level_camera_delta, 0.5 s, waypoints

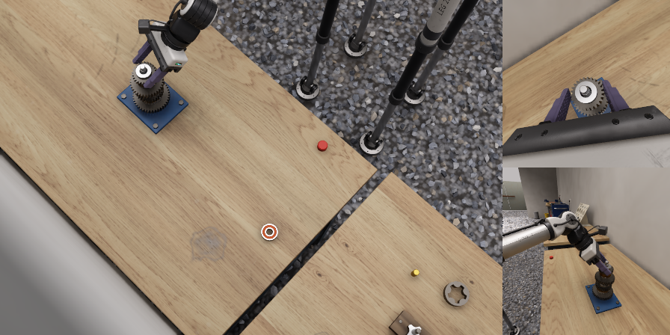R -225 1357 689, -62 73 -29, -42 0 91, 59. Base. Camera 1528, 2 95 32, 100 -2 0

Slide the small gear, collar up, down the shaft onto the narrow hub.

R500504500500499501519 B500500500
